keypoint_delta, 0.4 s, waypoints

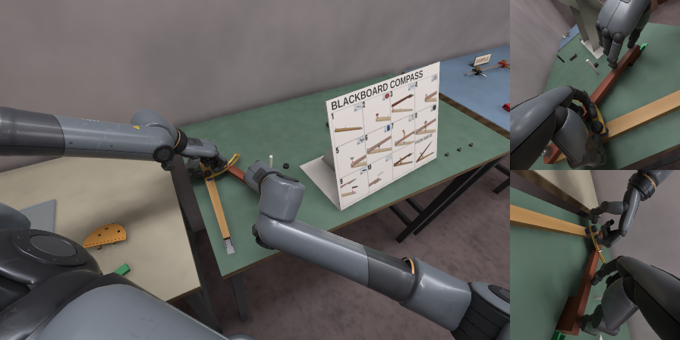R 33 522 401, 34 84 42, -69 -7 72, 35, tips 17 11 123, 27 82 125, 6 44 75, -13 40 67. L -139 535 461, -1 100 0, -86 -1 -51, 16, tips 17 -24 107, 26 -69 109, 6 -44 75, -13 -40 67. Base. Head 25 49. Camera 571, 0 75 66, 100 0 0

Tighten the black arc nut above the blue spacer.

R503511502496501501503501495t507501501i500500500m500501500r500500500 L499501501510500486497500514t500500500i500500500m500500500r500500500 B500500500
